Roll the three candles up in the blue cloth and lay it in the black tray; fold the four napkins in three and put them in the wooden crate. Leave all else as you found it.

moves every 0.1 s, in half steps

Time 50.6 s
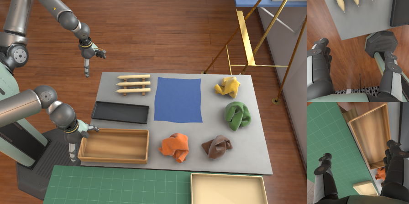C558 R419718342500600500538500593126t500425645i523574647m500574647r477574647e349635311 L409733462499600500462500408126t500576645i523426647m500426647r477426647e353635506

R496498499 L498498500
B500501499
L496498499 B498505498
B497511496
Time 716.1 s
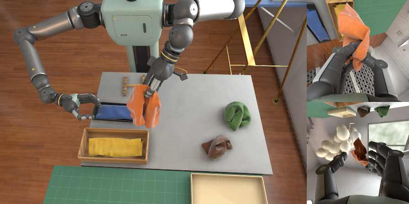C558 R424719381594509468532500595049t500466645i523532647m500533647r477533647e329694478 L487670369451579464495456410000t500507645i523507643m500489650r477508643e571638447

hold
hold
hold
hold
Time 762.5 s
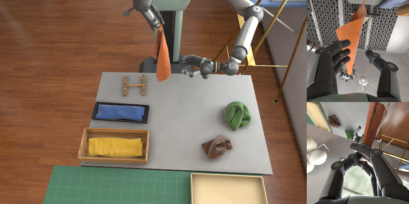C558 R498664456553580472495536593000t500502643i523493643m500515649r477496643e419631537 L531722447401505515485501401036t500528645i523474646m500474647r477474646e630701517

R496500504517532491500
R496500502517530491500
R498500502519530491500
R498500502519532489500
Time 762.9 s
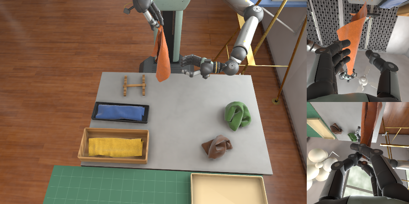C558 R498664456553580471519522596000t500502643i523493643m500515649r477496643e419632536 L531722447401505515485501401036t500528645i523474646m500474647r477474646e630701517

R498500504517532489500
R496500504517530489500
R496498504517530491500
R498500504519530491500
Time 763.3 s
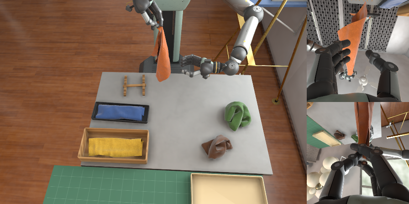C558 R497665456552580470543506590000t500502643i523493643m500515649r477496643e418634535 L531722447401505515485501401036t500528645i523474646m500474647r477474646e630701517

R500500504517530489500
R498500502517532489500
R496498504517530489500
R496500504517530489500
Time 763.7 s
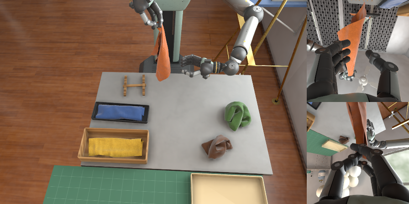C558 R497665456552580469562490578000t500502643i523493643m500515649r477496643e417636534 L531722447401505515485501401036t500528645i523474646m500474647r477474646e630701517

R498500504517530489500e502496502
R498500504519532489500
R498498506517532489500e502496502
R498500506517530489500
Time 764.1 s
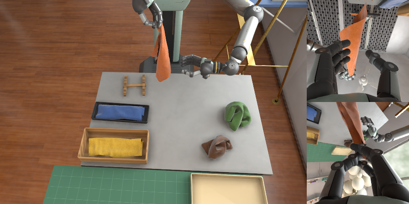C558 R497665456551580468575477561000t500502643i523493643m500515649r477496643e417636534 L531722447401505515485500401036t500528645i523474646m500474647r477474646e630701517

R498500504517530489500
R498500504517530489500
R498500504517530489500e502494504
R498500504517530489500
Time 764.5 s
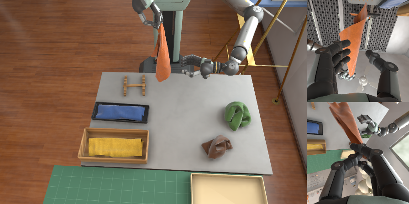C558 R497665456550580467585461536000t500502643i523493643m500515649r477496643e416636535 L531722447401505515485501401036t500528645i523474646m500474647r477474646e630701517

R498498506517530489500
R500498506517532489500
R498498504517532487500
R500500504517530487500e500500500
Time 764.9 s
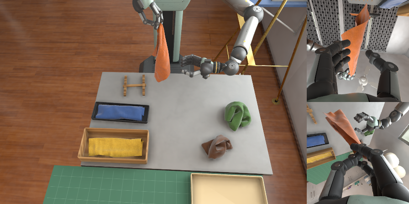C558 R497665457549580466587452513000t500502643i523493643m500515649r477496643e416636534 L531722447401505515485501401036t500528645i523474646m500474647r477474646e630701517

R498500504517530489500e501492508
R500498506515530489500
R500498506515530487500
R498500504515528489500
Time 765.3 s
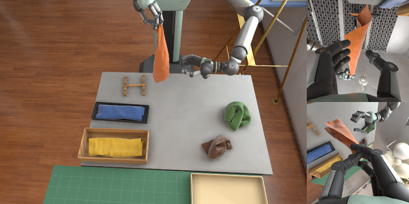C558 R497665458549580465581443484000t500502643i523493643m500515649r477496643e415636535 L531722447401505515485500401036t500528645i523474646m500474647r477474646e630701517

R498498504513526491500
R500498504511520491500
R500498504508514494500
hold
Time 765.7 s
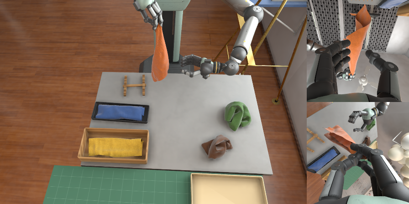C558 R497665458548580464574441468000t500502643i523493643m500515649r477496643e415637534 L531722447401505515485501401036t500528645i523474646m500474647r477474646e630701517

R498500502502502500500
hold
hold
R498498504
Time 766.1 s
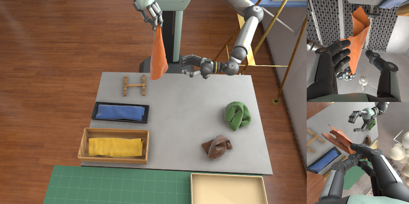C558 R497666458548580465573441465000t500502643i523493643m500515649r477496643e416637534 L531722447401505515485501401036t500528645i523474646m500474647r477474646e630701517

hold
hold
hold
hold
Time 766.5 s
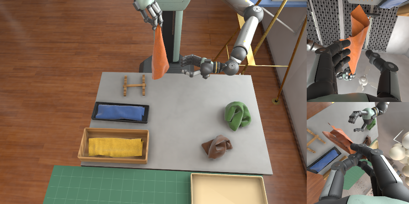C558 R497666458548580465573441466000t500502643i523493643m500515649r477496643e416637534 L531722447401505515485501401036t500528645i523474646m500474647r477474646e630701517

hold
hold
hold
hold
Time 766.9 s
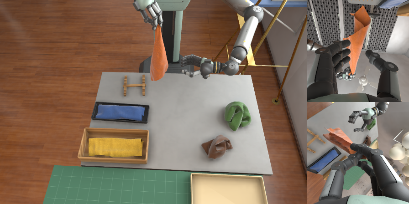C558 R497666458548580464573441466000t500502643i523493643m500515649r477496643e416637534 L531722447401505515485501401036t500528645i523474646m500474647r477474646e630701517

hold
hold
hold
hold
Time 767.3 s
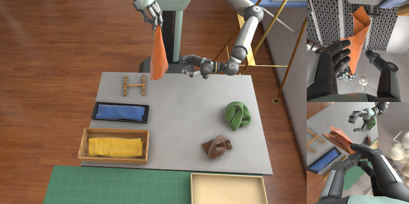C558 R497666458548580464573441466000t500502643i523493643m500515649r477496643e416637534 L531722447401505515485501401036t500528645i523474646m500474647r477474646e630701517

hold
hold
hold
hold
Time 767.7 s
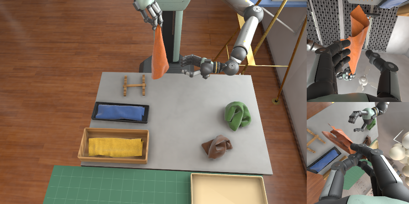C558 R497666458548580464573441466000t500502643i523493643m500515649r477496643e416637534 L531722447401505515485501401036t500528645i523474646m500474647r477474646e630701517

hold
hold
hold
hold
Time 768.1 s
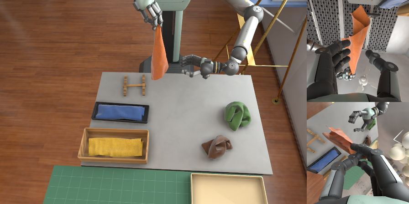C558 R497666458548580465573441466000t500502643i523493643m500515649r477496643e416637534 L531722447401505515485501401036t500528645i523474646m500474647r477474646e630701517

hold
hold
hold
hold
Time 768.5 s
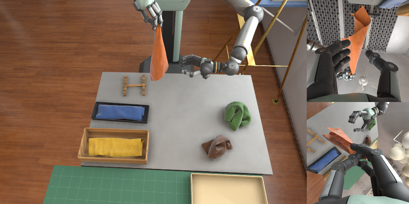C558 R497666458548580465573441466000t500502643i523493643m500515649r477496643e416637534 L531722447401505515485501401036t500528645i523474646m500474647r477474646e630701517

hold
hold
hold
hold
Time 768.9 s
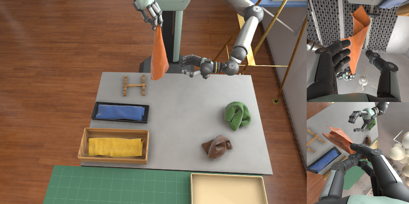C558 R497666458548580464573441466000t500502643i523493643m500515649r477496643e416637534 L531722447401505515485501401036t500528645i523474646m500474647r477474646e630701517

hold
hold
hold
hold
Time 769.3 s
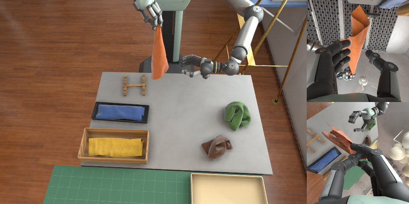C558 R497666458548580464573441466000t500502643i523493643m500515649r477496643e416637534 L531722447401505515485501401036t500528645i523474646m500474647r477474646e630701517

R498498502502504498500e502494504 L498498504
R498498500504510496500e502490506 L498496506498498500500
R500498500508516494500e502492506 L501496508498494500500
R500498500509520491500 L501496510500492500500i500499500m500499500r500499500
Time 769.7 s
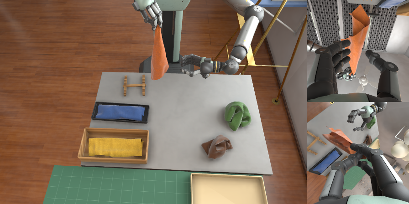C558 R497666457548580464569440459000t500502643i523493643m500515649r477496643e416635536 L531722448401505513487500401036t500528645i523474646m500474647r477474646e631701518

R500498498511522489500 L499496512500490500500
R498498496513524489500 L499494512500490500500
R498498498513526489500 L499496512500490500500
R500498498513526489500 L499494512500490500500
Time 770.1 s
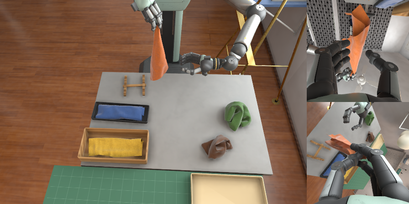C558 R497665456548580463555440442000t500502642i523493643m500515649r477496643e416636534 L531722450400505505495500400037t500528645i523473647m500474647r477473646e636703522

R500498498513526489500 L499494512500490500500
R500498498513526489500e504494502 L499494512500490500500
R498498498513526489500 L499494512500490500500
R498496498511526489500e504494502 L499494512498490500500t500501500m500499500
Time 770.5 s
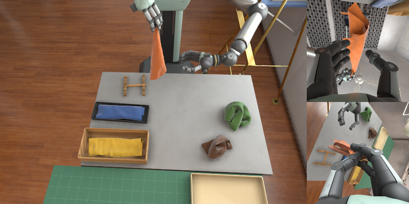C558 R497665455547580462537443427000t500502642i523493643m500515649r477496643e417635534 L531720452400506498502500400037t500528645i523473647m500474647r477473646e640703526

R498498496511526489500 L499496512500490500500
R500498498513526489500 L499496512500490500500
R500498498513526487500 L499494512500490500500
R500498498513526487500 L499494512500490500500i500499500r500499500
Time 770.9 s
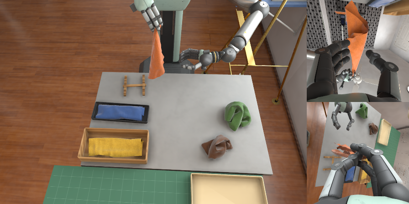C558 R497665454546579461517448416000t500502642i523493643m500515649r477496643e417636534 L531720454401506490510500400038t500529645i523473647m500473647r477473646e643704530

R496500496513526489500 L499496512500490500500
R498498496513526489500 L497496512498490502500
R500496498513526489500 L499496512498490500500
R498498498513526489500 L499496512500490500500t500501500
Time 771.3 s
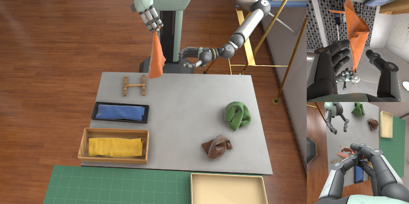C558 R497665453545580460498456410000t500502642i523493643m500515649r477496643e418636532 L530720455402505483517500401038t500529645i523473647m500473647r477473646e646704534

R498498498511524489500 L499494512500492500500
R498498498511522491500 L499494510500492500500
R498498500510516493500 L499496508500494500500
R500498500506512496500 L498498506500496500500
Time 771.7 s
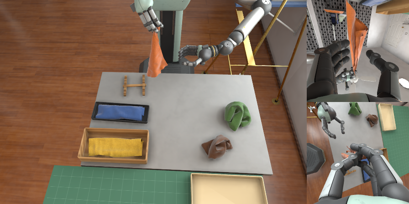C558 R497665452544580460478466409000t500502642i523493643m500515649r477496643e420637531 L531719457403505477523500403039t500529645i523473647m500473647r477473646e647704537

L498498504
hold
hold
hold
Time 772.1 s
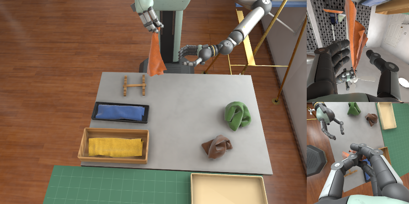C558 R497665451544580459476467409000t500502642i523493643m500515649r477496643e420637531 L530719457403505476524500403039t500529645i523473647m500473647r477473646e648704537

R498498502500500498500
hold
hold
R498498504
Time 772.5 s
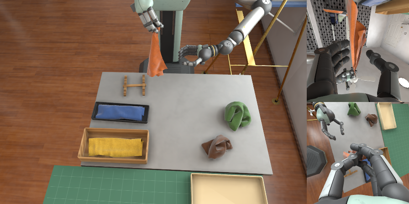C558 R497665451544580459475467409000t500502642i523493643m500515649r477496643e420637531 L530719457403505476524500403039t500529645i523473647m500473647r477473646e648704537

hold
hold
hold
hold
